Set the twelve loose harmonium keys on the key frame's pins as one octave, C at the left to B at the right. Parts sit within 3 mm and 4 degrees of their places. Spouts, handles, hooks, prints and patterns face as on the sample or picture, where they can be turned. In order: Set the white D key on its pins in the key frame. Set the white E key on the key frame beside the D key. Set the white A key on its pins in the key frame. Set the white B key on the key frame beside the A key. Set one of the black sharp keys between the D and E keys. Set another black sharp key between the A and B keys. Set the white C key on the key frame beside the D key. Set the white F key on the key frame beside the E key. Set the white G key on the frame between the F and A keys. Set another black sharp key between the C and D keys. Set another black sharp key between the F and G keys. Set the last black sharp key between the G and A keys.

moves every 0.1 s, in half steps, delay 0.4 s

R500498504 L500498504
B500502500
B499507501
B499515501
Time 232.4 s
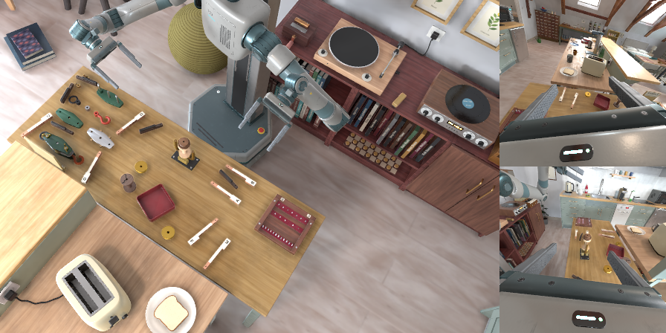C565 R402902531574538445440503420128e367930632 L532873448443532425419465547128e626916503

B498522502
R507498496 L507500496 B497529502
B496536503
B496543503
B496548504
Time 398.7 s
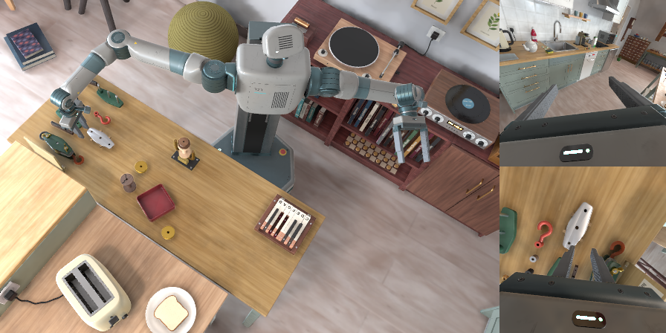C565 R340965498507600498471500404040e391890563 L686873430512532406409465476128e715915535

R421506533504512507500
R446514523503508505500
R471520513
R487522505
R496516502
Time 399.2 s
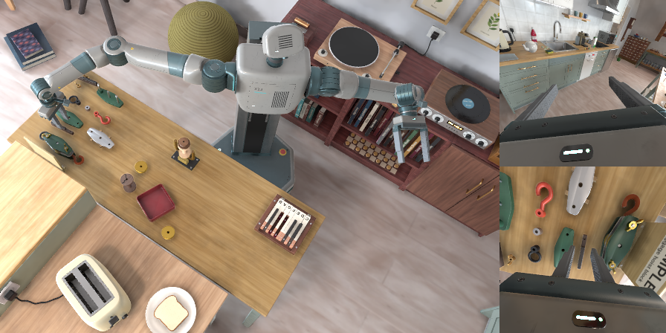C565 R318965508502600499461500408040e389890555 L686873430512532406409465476128e715915535

R500508500
hold
hold
hold
hold
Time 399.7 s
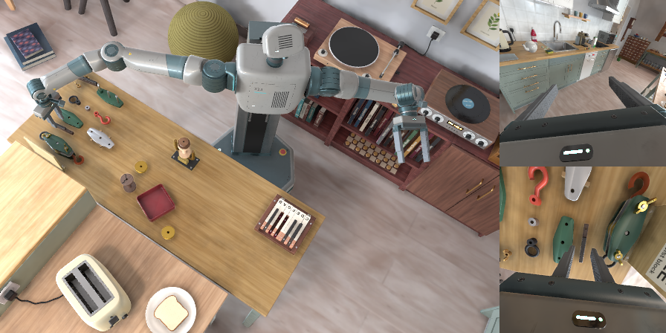C565 R313970510501600500458500409040e387890548 L686873430512532406409465476128e715915535

hold
R504498500
R506498499
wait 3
R502512499500500500490
R502528499
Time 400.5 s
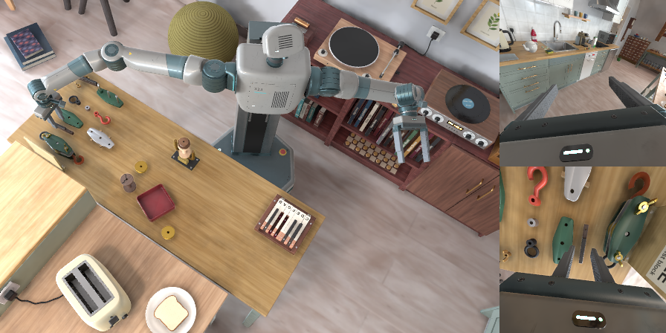C565 R313970510500600500458500409040e387890549 L686873430512532406409465476128e715915535

R502538499
R501540502
R501532502
R501522502
hold
hold
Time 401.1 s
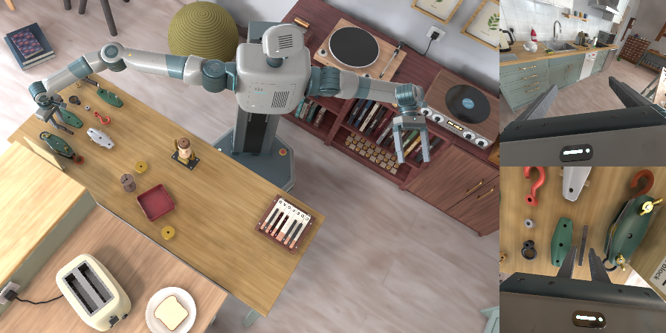C565 R313974510500600500458500409030e387891548 L686873430512532406409465476128e715915535

R503498501
R503498501498500501492
hold
hold
hold
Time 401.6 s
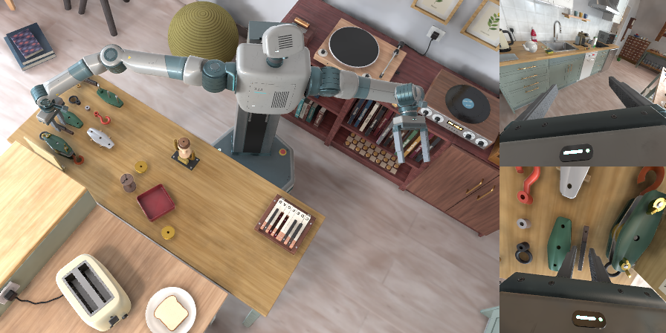C565 R313979510501600500458500409030e387892546 L686873430512532406409465476128e715915535

R501498502500500500478
hold
hold
hold
hold
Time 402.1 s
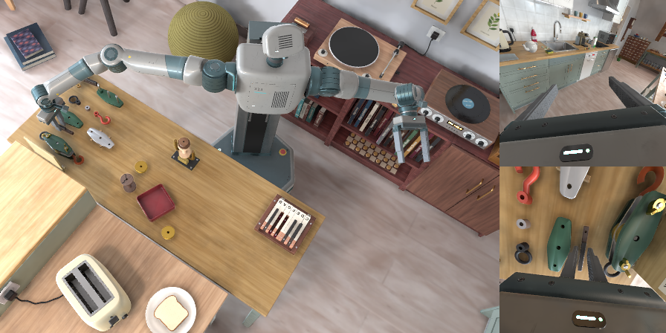C565 R313979510500600500458500409011e387892547 L686873430512532406409465476128e715915535

hold
R501488502
R504474500e501502511
R516448496500502500500
R529428490500506500500
R553422480500510500500
R577430470500514500500
R600450459500518500500e518488563
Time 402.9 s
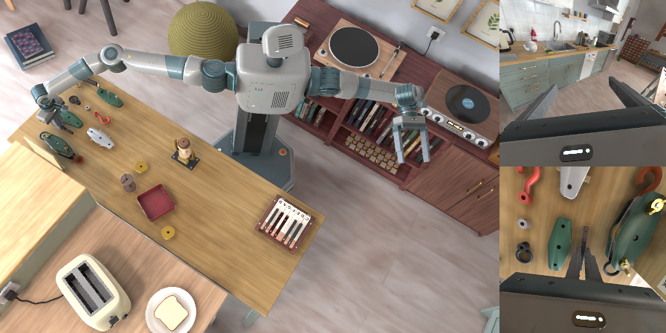C565 R314977509500600500458500409010e387892549 L686873430513532406409466476128e715915535

R613470452500520500500e515496553
R620488449499522498500e515502544
R622498450499522498500e513504534
R624500449498524496500e507500523
R624500449498522496500e505500513 Le501502497
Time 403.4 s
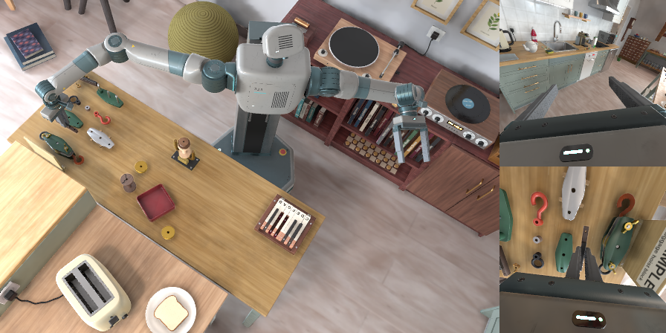C565 R325964504499600500451500413010e390888559 L686873430513532406409465476128e715915535

R624500449500522496500e502502504
R623498447499522498500e499500498
R623502447499524498500e495502487
R622502450499524498500e493502481
R622500450498522496500e490500471
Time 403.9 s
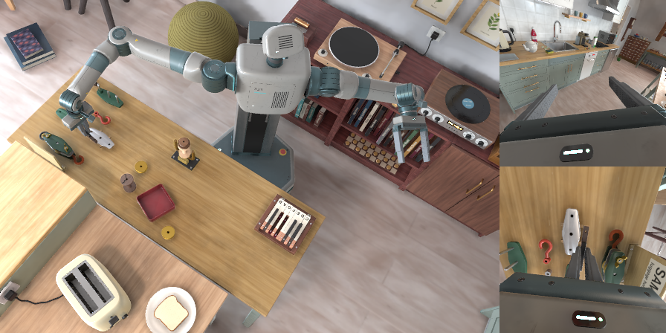C565 R352962493499600500437499422010e393888567 L686873430513532406409465476128e715915535

R622500450500522496500e487500466
R623500447498522496500e486504454
R621500448499522498500
R621500448499522498500
R621500450501522497500
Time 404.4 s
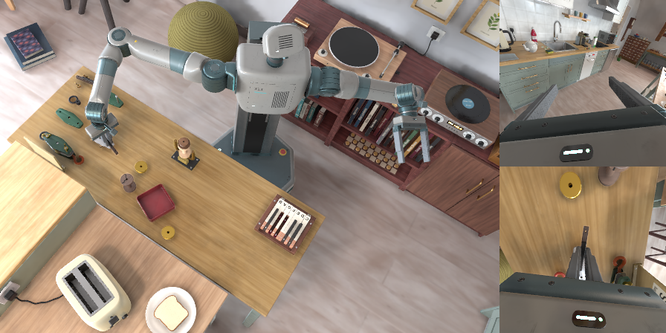C565 R381962480499600500423499436010e391888563 L686873430512532406409465476128e715915535

R621500450501524497500
R621498450499524498500
R621498450499522498500
R621498450499522498500
R621498450499522498500
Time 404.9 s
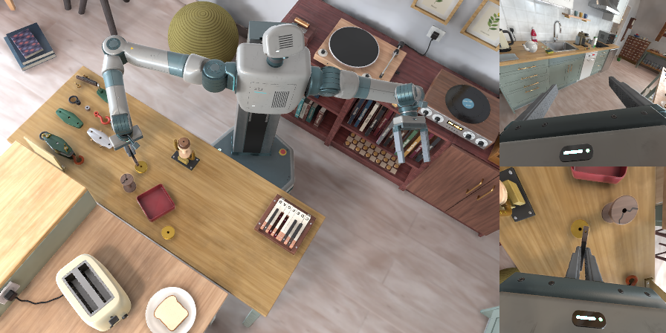C565 R407962468499600500414500450010e387887548 L686873430512532406409465476128e715915535

R621498450499522498500
R621498450499522498500
R621498450500524500500
R621498450500524500500e530498351 Le501500502
R621498450499524498500e541494350
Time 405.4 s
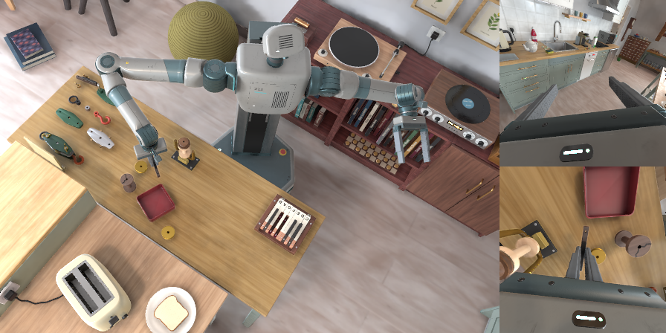C565 R431962458500600500407500464010e385887528 L686873430513532406409465476128e715915535

R619498451499522498500e551492353
R619498451499522498500e561496355
R619498451499522498500e572500358
R621498450499522498500e579500364
R621498450499522498500e588504373
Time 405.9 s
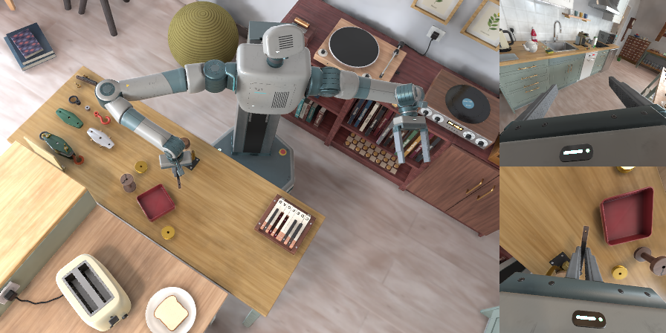C565 R460962445500600500402500483010e392886489 L686873430513532406409465476128e715915536

R619498451499524498500e594500379
R619500451500524500500
R619500451497522499500
R619498451497522499500
R619498451497522499500
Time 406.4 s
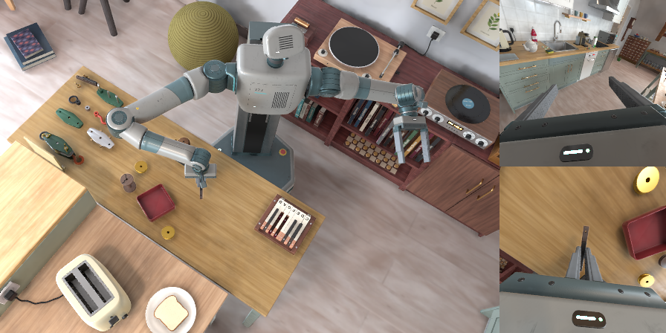C565 R484962434500600500400500498010e405886464 L687873430513532406409465476128e715915536

R619498451499522498500e611500422
R616500450499522498500
R616498450499522498500
R616498450499522498500
R619498451497522499500
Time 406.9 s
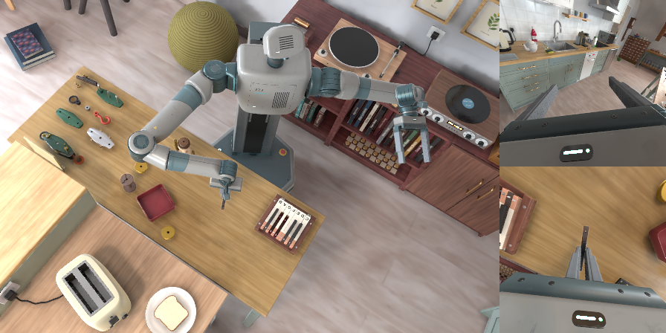C565 R511962423499600500401499516010e428887441 L687873430513532406409465476128e715915536

R618498450497522499500
R618498450497522499500
R616498450499522498500
R613498452497522499500
R607498455497522499500
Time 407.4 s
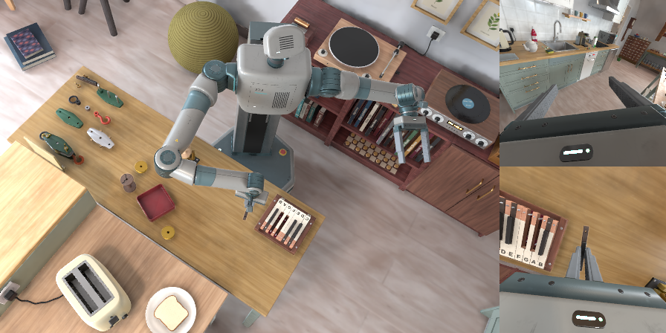C565 R537962411500600501405499532010e454888427 L687873430513532406409465476128e715915536

R588500462497518499500e598498491
R568504470499514498500
R540510482
R520514490
R505514497
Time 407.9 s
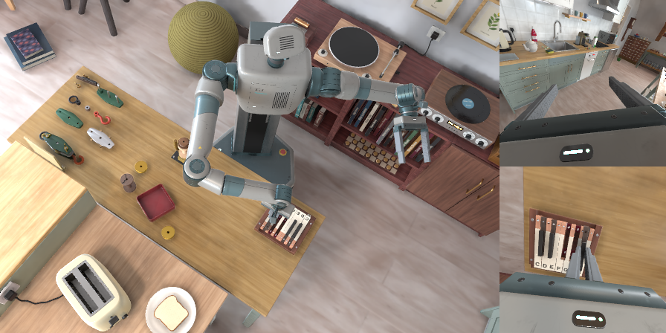C565 R563962400499600500412499548010e481889420 L687873430513532406409465476128e715915536

R500510500
hold
hold
hold
hold
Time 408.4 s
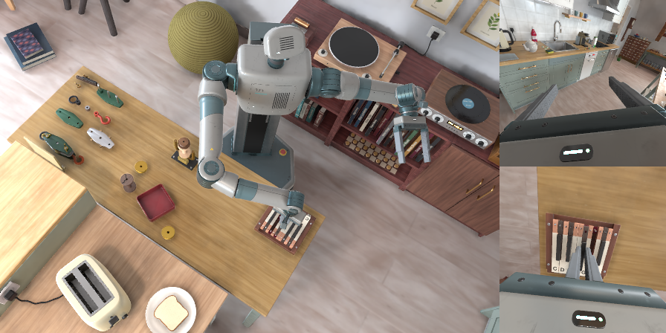C565 R573965395500600500415500553010e491890420 L687873430512532406409465476128e715915535

R497498504
hold
R496500502498502501500
R495504503
R496506502
R496510502
R496510502
R497512504
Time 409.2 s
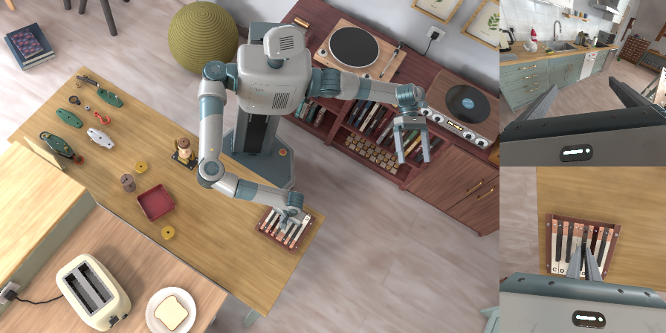C565 R573966395500600500416500554010e491891420 L687873430512532406409465476128e715915535

R499510503
R499512503
R498510501
R496512502
R496512502502500499500
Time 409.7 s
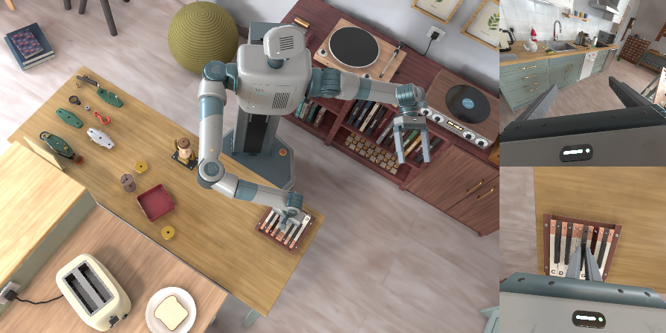C565 R572969396500600499416500554010e491892420 L687873430512532406409465476128e715915535

R498512501
R499512503
R499510503
R499506503
hold
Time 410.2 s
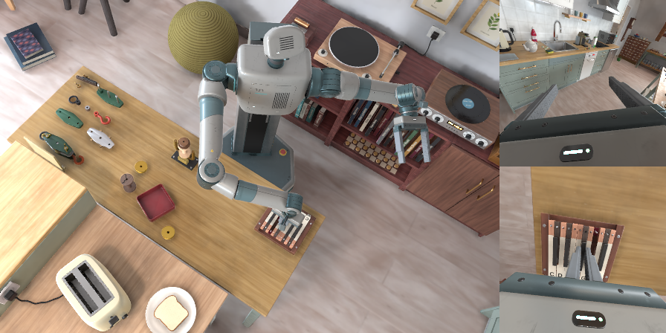C565 R572972395500600500416500554010e492894420 L687873430512532406409465476128e715915535

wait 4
R495498503
hold
hold
hold
R497500504500500500510
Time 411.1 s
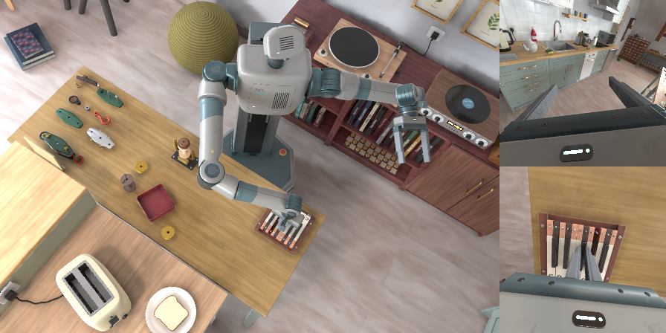C565 R572974395500600500416500554010e492895420 L687873430512532406409465476128e715915535

R497500504500500500505
hold
hold
R498496501
R498486501
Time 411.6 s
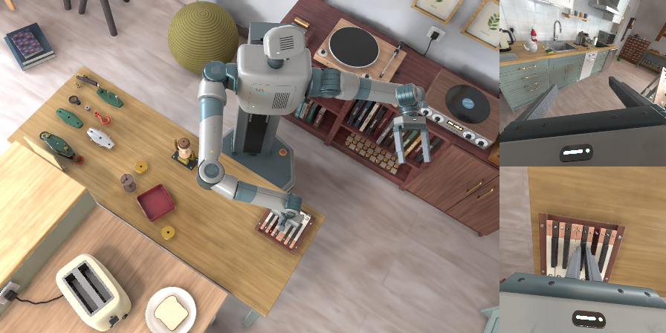C565 R572974396500600500416500554019e491895420 L687873430512532406409465476128e715915535

R496472502
R489448501498502501500
R476428501
R448422499496506502500
R417428499496508502525
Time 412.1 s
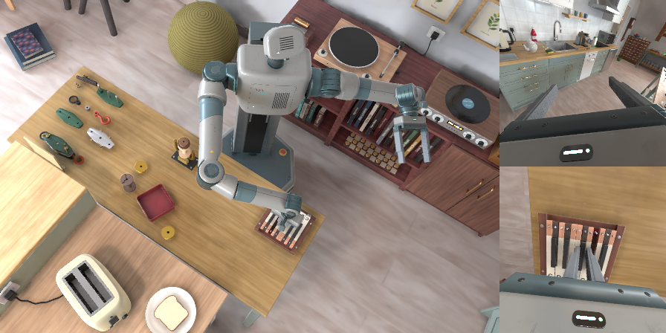C565 R572973396500600500416500554015e491895420 L687873430512532406409465476128e715915535

R386450497495510503500
R369470499496512504500
R361486500496514504500
R359494504496516504500
R358498507494516505500
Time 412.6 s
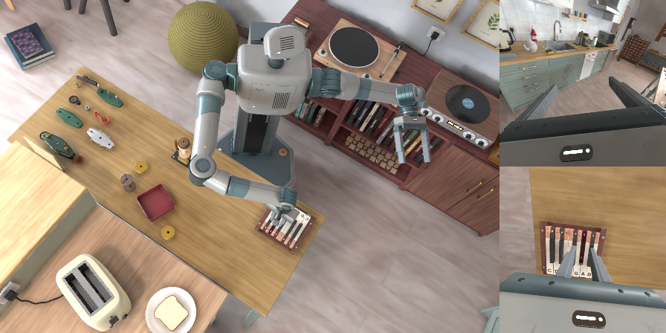C565 R562958395499600498418500557040e483886420 L687873430512532406409465476128e715915535

R357500509495516507500e390488540
R358500511495514507500
R359498513495514507500
R359498517495516507500
R360498519495516507500
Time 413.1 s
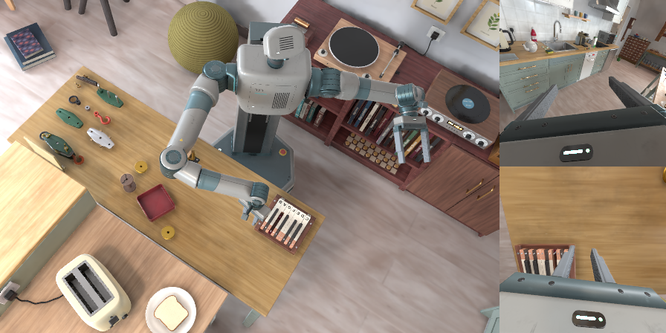C565 R529956396495600493425501566040e452883428 L687873430512532406409465476128e715915535

R360498524495516507500
R361498527495516507500e406496572
R361498532495518507500e411496576
R361500534495518507500e415498581
R362500538496516509500e416498587
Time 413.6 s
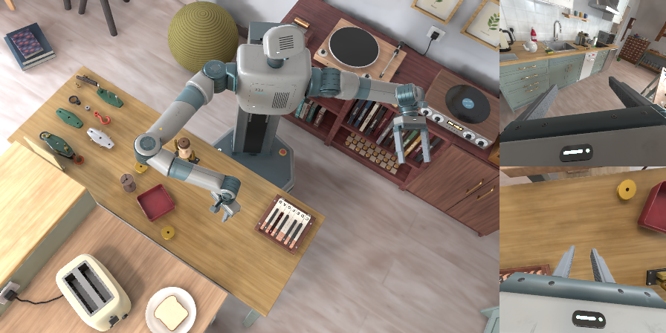C565 R501956399489599490433500574040e433882438 L687873430512532406409465476128e715915536

R364500542496516509500
R368498544496516509500
R370498548496518509500
R374498552496518509500
R376500556496518509500
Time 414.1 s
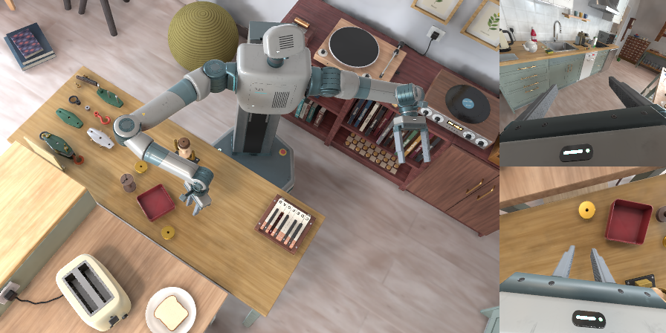C565 R468956407482598487444500583040e408881460 L686873430512532406409465476128e715916536

R378498559496518509500
R381498562496518509500e455506606
R385498565497516508500e460504607
R387498568498516510500
R388500572498518510500
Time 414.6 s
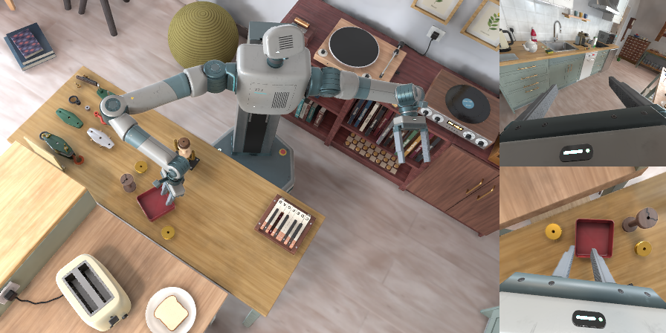C565 R440956418474596487455500589040e394884484 L686873430512532406409465476128e715915536

R392498575496518511500
R395498580496518511500
R398498583496516511500
R400498586498516510500
R402498590498516510500
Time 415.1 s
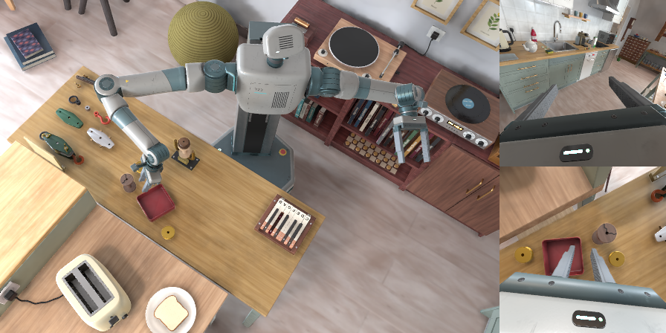C565 R417956431467594488466500594040e388885503 L686873430512532406409465476128e715915536

R406498594498518510500
R408498598498518510500e511518615
R412498600498518510500
R415498603498518510500
R417498607498518510500
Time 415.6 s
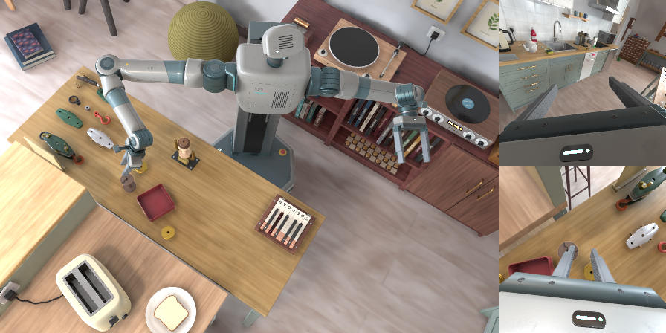C565 R395956450459591491478500598040e385888529 L686873430512532406409465476128e715915536

R418498608500518509500
R421498614501516511500e536504607
R424498617501516511500e541508605
R427498622501516511500e548508608
R431498625500518509500
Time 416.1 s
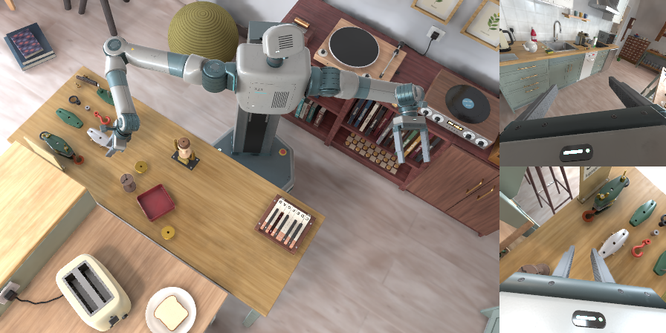C565 R374956475452588496493500600040e390891560 L686873430512532406409465476128e715915536

R433500625500518509500
R436498626501518511500e557496595
R440498629501516511500e560496588
R442498630501516511500e563498585
R446496633503516510500e564500578
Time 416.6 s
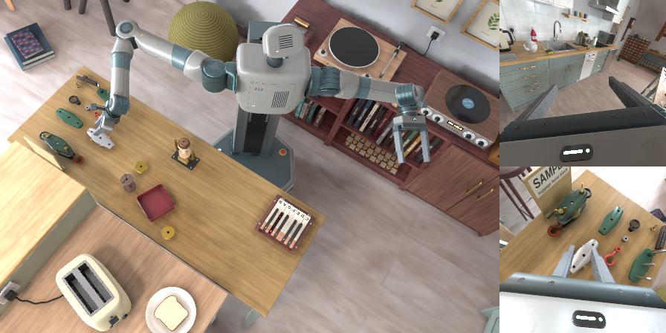C565 R359956498446584502505500600040e398892579 L686873430512532406409465476128e715915536

R449498633503516510500e562496570
R453500633502516508500e564496564
R457500632502516508500e561496559
R464498619502514508500e557498552
R469500603502512508500e544488538
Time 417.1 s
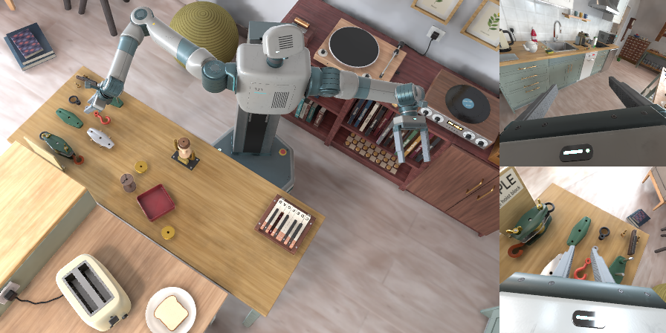C565 R346956527441580510517500599040e412891598 L686873430512532406409465476128e715915535

R473498592501510506500e528436524 Le502500499
R473504594503510505500e515382508
R473506603503510505500e507356492
R476516604503512505500e504382487
R479530596503510505500e501434488
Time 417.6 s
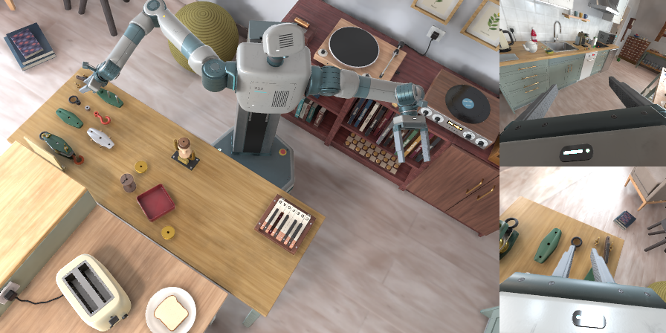C565 R338956554438576517527500596040e425890610 L686873431512532406409465476128e715915536

R483542573502508504500e495476491
R489548544e487492488
R494542519e479494481
R498532505e478492479
R500518500e487492487
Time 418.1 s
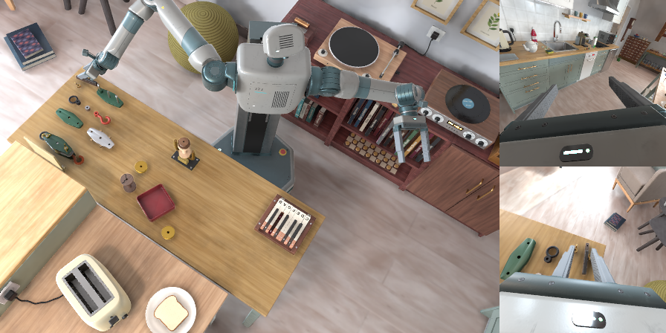C565 R333960575436573524535500594040e427867610 L687873431512532406409465476128e715915536

R502508499e491498491
Re496500496
hold
hold
hold
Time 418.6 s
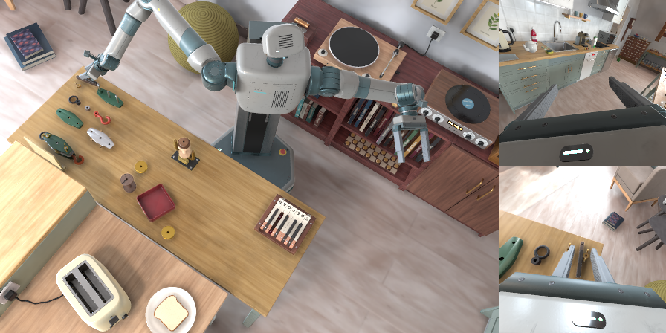C565 R331968579436573525536500593040e423865607 L686873430512532406409465476128e715915536

hold
hold
R501500497
R503500496
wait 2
R500500500
hold
R500502500500500500490
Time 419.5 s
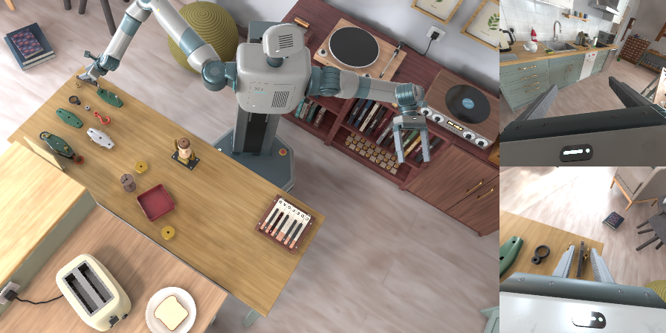C565 R332968579437573525536500593040e423865606 L686873431512532406409465476128e715915536

R500514500e487498487
R500528500500502500500e478498479
R500538500e477508480
R498540501e484522490
R500534500e489526496
R500524500e496518500
R500512500e498510501
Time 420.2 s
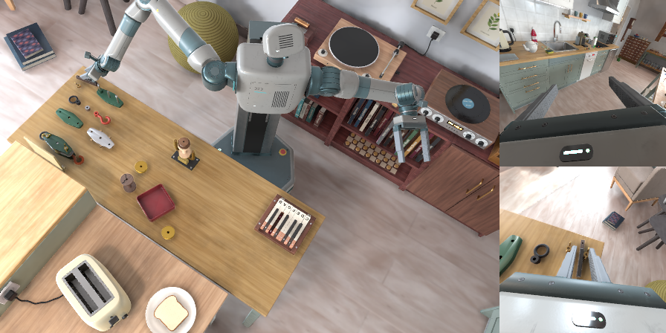C565 R332970579437573525536500593030e421865605 L686873431512532406409465476128e715915536

Re501506502
hold
R502500499500500500492
hold
R500500500500500500478
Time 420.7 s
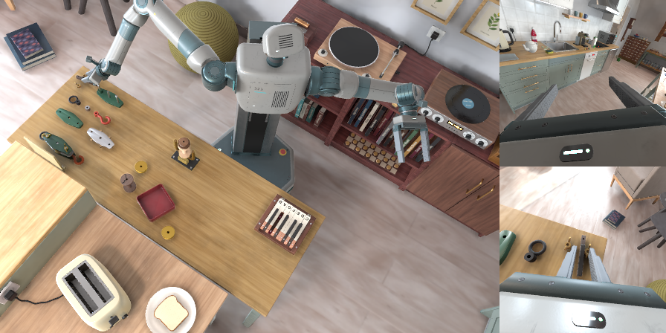C565 R332977579437573525537500593030e419869604 L686873431512532406409465476128e715915536

hold
hold
hold
hold
hold
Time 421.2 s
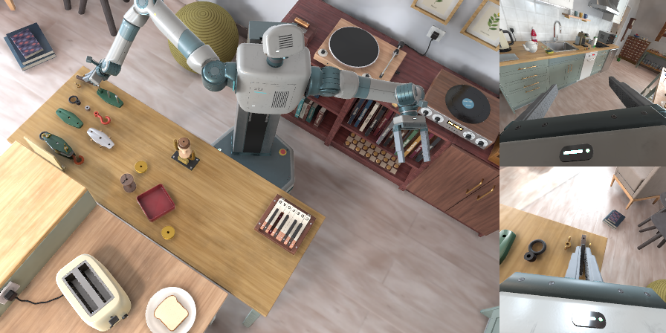C565 R332977579437573525537500593010e419870604 L686873431512532406409465476128e715915535

R500490500
R501476497e504476498
R501450493e507456496
R501428484e510440493
R505412462500496500500e508430485
R509406433500494500500e504426478
R514410408500492500500e495434469
R515420392501490502500e488444463
